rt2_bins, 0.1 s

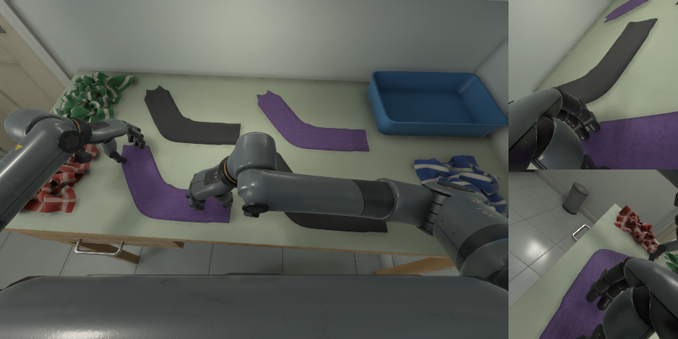R 327 101 832, 0 -1 -100, 3 100 -1, 44, tips 17 17 124, 26 77 125, 6 77 125, -15 77 121. L 487 352 828, -1 -1 -100, -87 50 0, 43, tips 17 -17 124, 26 -77 124, 6 -77 124, -15 -77 121. Base. Head 0 60. Camera 117 0 1371, 50 0 -87, 0 -100 0

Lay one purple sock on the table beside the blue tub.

0 128 128 127 128 128 128 138 128 128 128 128 128 128 128 128 128 128 128 128 128 128 128 128 128 128 139 128 128 128 128 128 128 128 128 128 128 128 128 128 128 128 128 128
